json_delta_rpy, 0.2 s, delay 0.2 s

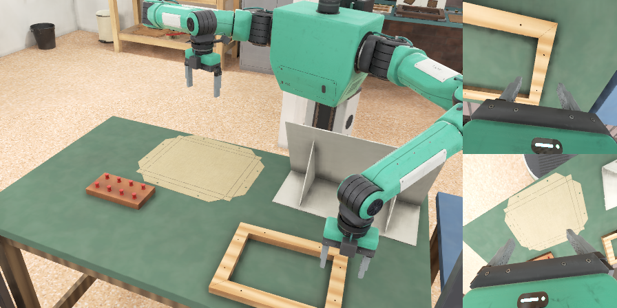R 459 -201 269, 0 0 -100, 0 100 0, 110. L 675 436 79, 0 0 -100, -35 94 0, 75. Base. Camera 1342 625 784, -66 -52 -54, -64 77 3

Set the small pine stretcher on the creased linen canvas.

{"left": {"position": {"x": -0.2, "y": -0.3, "z": -1.1}}}
